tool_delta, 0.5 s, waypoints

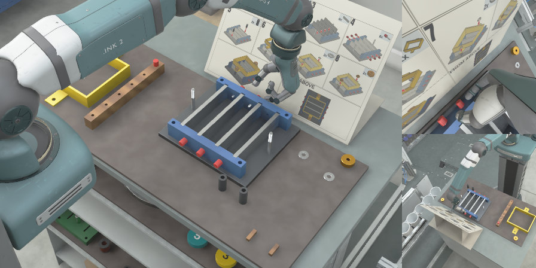R 145 1007 1048, -60 76 24, 61 63 -48, 17, tips 15 25 124, 15 70 126, 6 44 80. Base. Camera 1079, 0 74 67, 100 0 0

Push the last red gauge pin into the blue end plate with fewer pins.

R524446542497508500498t500500500i500498500m500499497 B500500500
